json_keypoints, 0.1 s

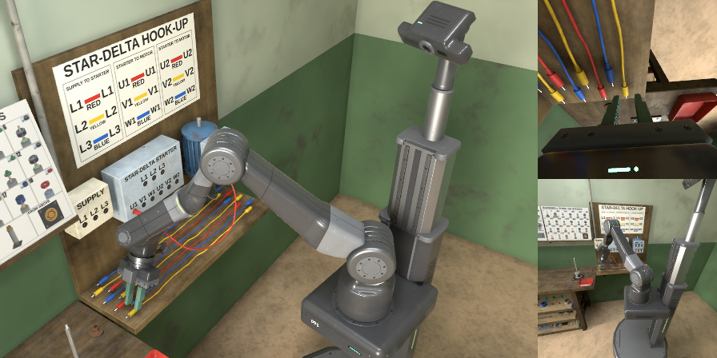R 453 -493 784, 40 7 -91, -17 99 1, 26. Base. Camera 939 465 1903, -60 -56 -57, -68 73 0
{"arm": {"points": [405.5, -501.8, 893.3, 457.1, -515.5, 783.4, 449.5, -470.5, 783.7]}, "base": [0.0, 0.0, 0.000]}

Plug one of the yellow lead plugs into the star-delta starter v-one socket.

{"arm": {"points": [404.7, -501.8, 889.7, 456.6, -515.8, 780.0, 449.0, -470.8, 780.2]}, "base": [0.0, -0.1, 0.000]}
